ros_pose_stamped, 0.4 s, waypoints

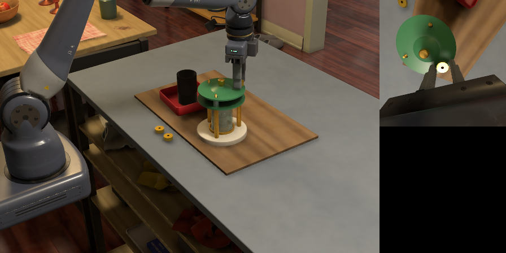R 579 -151 163, -1 0 -100, 76 65 -1, 32. Base. Camera -214 -1224 842, 44 73 -52, 85 -53 -4
pose: {position: {x: 0.5791, y: -0.1508, z: 0.1629}, orientation: {x: -0.421, y: -0.907, z: 0.003, w: 0.002}}
gripper: {position: 0.0322}
base: {forward: 0.0000, left: 0.0000, turn_left: 0.000}

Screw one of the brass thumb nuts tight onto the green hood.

pose: {position: {x: 0.5791, y: -0.1509, z: 0.1629}, orientation: {x: -0.422, y: -0.907, z: 0.003, w: 0.002}}
gripper: {position: 0.0019}
base: {forward: -0.0001, left: 0.0000, turn_left: 0.000}
